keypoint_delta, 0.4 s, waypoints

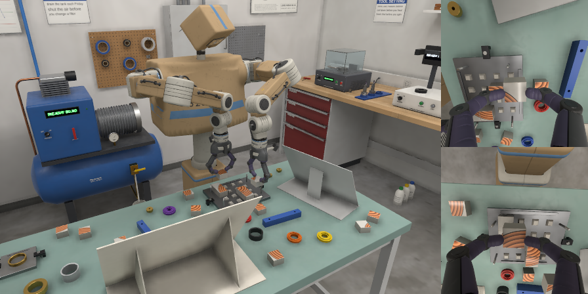R -3 632 1136, 0 100 0, 88 0 48, 31, tips 0 -25 131, 0 23 131. L 141 630 1073, 0 100 0, 48 0 -88, 31, tips 0 25 131, 0 -22 131. Base. Camera 728, -1 41 91, 100 1 0

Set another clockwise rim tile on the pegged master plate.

R500500500513500507487499493t500507497i500488495 L500508504492500514507500487t500493497i500512495
